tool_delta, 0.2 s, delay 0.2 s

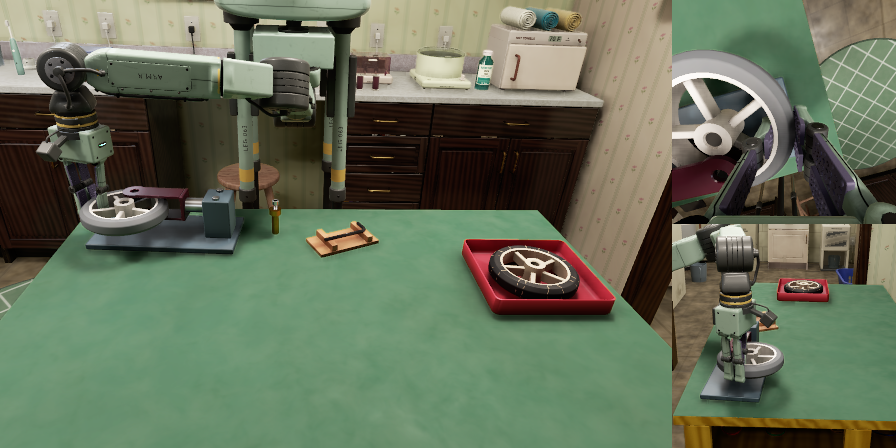R -428 412 798, 0 100 0, -96 0 28, 20. Base. Camera 486, 2 48 88, 100 -4 0

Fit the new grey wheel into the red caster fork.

R490500499501500500481 B500500500
